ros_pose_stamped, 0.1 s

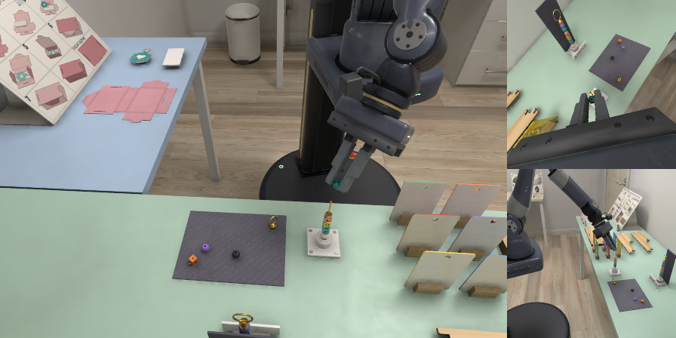R 489 -239 161, 34 -50 -79, -83 -56 1, 13. Camera 819 -419 566, -69 9 -72, 18 98 -4
pose: {position: {x: 0.4889, y: -0.2392, z: 0.1611}, orientation: {x: 0.838, y: -0.442, z: 0.282, w: 0.152}}
gripper: {position: 0.0133}

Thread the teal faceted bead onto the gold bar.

pose: {position: {x: 0.4939, y: -0.2435, z: 0.1607}, orientation: {x: 0.838, y: -0.442, z: 0.282, w: 0.153}}
gripper: {position: 0.0094}
